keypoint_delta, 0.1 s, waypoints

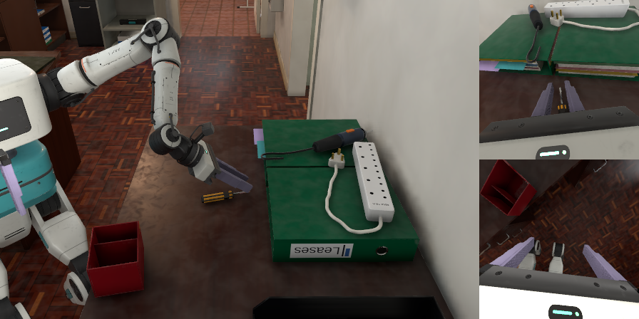R -487 516 563, 0 100 0, -71 0 -71, 128. L 10 655 877, 74 65 19, 26 0 -97, 30. Camera 1445, 0 55 83, 100 1 0

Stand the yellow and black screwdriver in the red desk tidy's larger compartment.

R500500500 L506499501500499502499499502
